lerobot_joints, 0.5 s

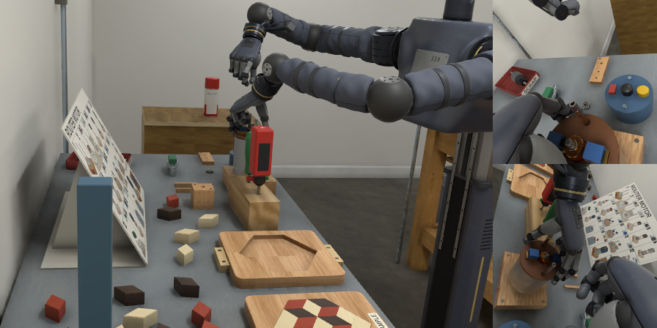R joints 81 78 -68 111 103 -67 -17, 478 -310 256, 0 0 -100, 66 75 0, 19, tips 16 23 106, 17 71 108, 6 43 74, -10 41 66, -21 40 60. L joints 77 2 -81 74 79 -58 13, 515 -183 151, -19 -8 -98, -49 87 3, 90, tips 15 6 124, 24 -100 126, 6 -98 126, -10 -43 56, -22 -42 51. Torso joints 748. Base. Camera 1147 1190 509, -40 -87 -28, -92 39 7
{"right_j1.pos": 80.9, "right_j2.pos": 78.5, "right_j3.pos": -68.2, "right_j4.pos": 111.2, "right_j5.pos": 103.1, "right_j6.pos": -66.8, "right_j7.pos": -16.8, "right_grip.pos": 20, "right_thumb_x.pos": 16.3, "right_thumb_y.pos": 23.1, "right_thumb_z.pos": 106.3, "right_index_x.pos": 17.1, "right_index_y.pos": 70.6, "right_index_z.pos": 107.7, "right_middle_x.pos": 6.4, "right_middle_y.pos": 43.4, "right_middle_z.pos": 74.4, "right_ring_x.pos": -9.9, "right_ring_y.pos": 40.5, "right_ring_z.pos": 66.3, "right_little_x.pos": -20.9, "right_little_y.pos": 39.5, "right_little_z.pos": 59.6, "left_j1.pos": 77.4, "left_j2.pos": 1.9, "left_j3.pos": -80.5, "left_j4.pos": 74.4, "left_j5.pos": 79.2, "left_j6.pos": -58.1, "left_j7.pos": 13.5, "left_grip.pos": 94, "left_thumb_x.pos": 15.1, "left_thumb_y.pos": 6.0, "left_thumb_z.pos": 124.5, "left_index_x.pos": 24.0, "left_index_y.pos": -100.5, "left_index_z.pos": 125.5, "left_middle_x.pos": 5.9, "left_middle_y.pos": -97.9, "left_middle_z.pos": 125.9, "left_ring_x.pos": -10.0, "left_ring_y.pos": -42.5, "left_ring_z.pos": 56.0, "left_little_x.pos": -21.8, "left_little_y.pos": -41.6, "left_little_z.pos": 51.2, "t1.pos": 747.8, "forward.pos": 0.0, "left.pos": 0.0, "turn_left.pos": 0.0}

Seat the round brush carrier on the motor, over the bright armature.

{"right_j1.pos": 80.8, "right_j2.pos": 78.4, "right_j3.pos": -68.2, "right_j4.pos": 111.2, "right_j5.pos": 103.1, "right_j6.pos": -66.8, "right_j7.pos": -16.8, "right_grip.pos": 20, "right_thumb_x.pos": 16.3, "right_thumb_y.pos": 23.0, "right_thumb_z.pos": 106.3, "right_index_x.pos": 17.1, "right_index_y.pos": 70.8, "right_index_z.pos": 107.8, "right_middle_x.pos": 5.9, "right_middle_y.pos": 43.4, "right_middle_z.pos": 74.3, "right_ring_x.pos": -9.9, "right_ring_y.pos": 40.1, "right_ring_z.pos": 66.1, "right_little_x.pos": -21.1, "right_little_y.pos": 39.2, "right_little_z.pos": 59.3, "left_j1.pos": 77.3, "left_j2.pos": 1.9, "left_j3.pos": -80.5, "left_j4.pos": 74.2, "left_j5.pos": 79.2, "left_j6.pos": -58.1, "left_j7.pos": 13.3, "left_grip.pos": 79, "left_thumb_x.pos": 15.5, "left_thumb_y.pos": -6.7, "left_thumb_z.pos": 126.5, "left_index_x.pos": 23.3, "left_index_y.pos": -95.3, "left_index_z.pos": 126.7, "left_middle_x.pos": 5.9, "left_middle_y.pos": -90.4, "left_middle_z.pos": 126.2, "left_ring_x.pos": -10.5, "left_ring_y.pos": -42.1, "left_ring_z.pos": 56.4, "left_little_x.pos": -21.2, "left_little_y.pos": -40.8, "left_little_z.pos": 52.0, "t1.pos": 747.8, "forward.pos": 0.1, "left.pos": 0.0, "turn_left.pos": 0.0}
